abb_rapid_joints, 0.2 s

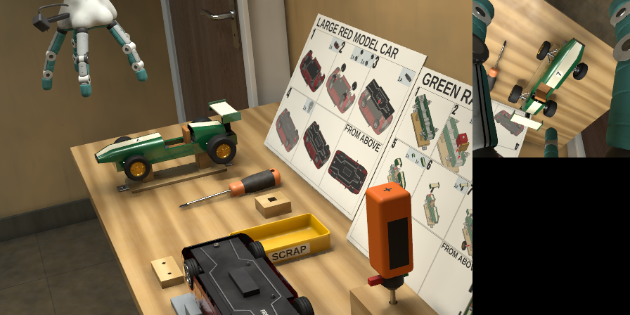R joints -26 -7 128 0 60 -42, 387 159 259, 0 0 -100, 38 92 0, 158, tips 0 -90 147, 86 -28 147, 53 73 147, -53 72 147, -85 -28 147. Torso joints 679. Base. Camera 218 -1226 628, 26 89 -38, 94 -32 -11
MoveAbsJ [-25.7,-7.4,127.6,0.1,59.8,-41.9], vmax, fine, tool0;
g_MoveTo 158.1;
Set_thumb [0.0,-89.9,146.6];
Set_index [86.0,-28.0,146.8];
Set_middle [52.7,73.3,146.8];
Set_ring [-52.7,72.5,146.8];
Set_little [-85.3,-28.0,146.8];
Set_torso [678.5];
Set_base [0.0,0.0,0.0];

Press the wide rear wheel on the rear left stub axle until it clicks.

Stop;
